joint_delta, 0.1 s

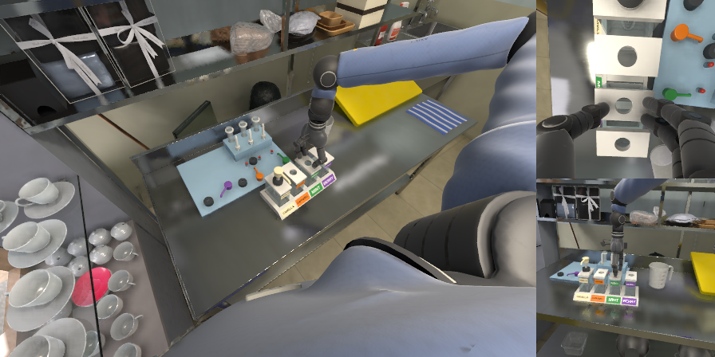R joints 103 66 -119 122 -73 -5 130, 591 -426 157, 1 0 -100, 97 24 1, 52, tips 0 -38 176, 15 37 178, -15 36 178. Torso joints 850. Head -24 53. Camera 124 -39 807, 55 -23 -80, -40 -92 0

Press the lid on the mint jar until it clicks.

R514498486505503502506506t500497500i500503500m500503500 E500500
